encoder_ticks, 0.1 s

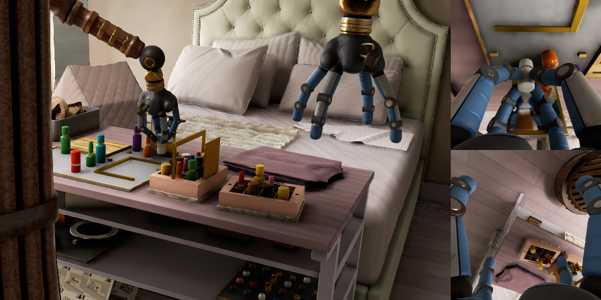R joints 103 71 -107 127 65 -89 -63, 414 -502 326, 0 0 -100, 0 100 0, 195, tips 0 -110 179, 109 0 179, 0 109 179, -109 0 179. L joints 52 62 -117 84 44 -56 26, 703 313 88, 27 8 -96, -85 49 -20, 23, tips 0 22 178, 21 0 179, 0 -21 178, -22 1 178. Torso joints 616. Base. Camera -594 -1002 553, 76 60 -26, 63 -77 6
3216,2853,835,3494,2786,1036,1336,195,0,-110,179,109,0,179,0,109,179,-109,0,179,2638,2754,712,2999,2553,1407,2344,23,0,22,178,21,0,179,0,-21,178,-22,1,178,616,0,0,2048

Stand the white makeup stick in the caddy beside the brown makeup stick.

3217,2854,835,3494,2786,1036,1337,195,0,-110,179,109,0,179,0,109,179,-109,0,179,2653,2791,722,3058,2573,1373,2354,9,0,12,174,6,0,171,0,-8,171,-8,0,171,615,0,0,2048
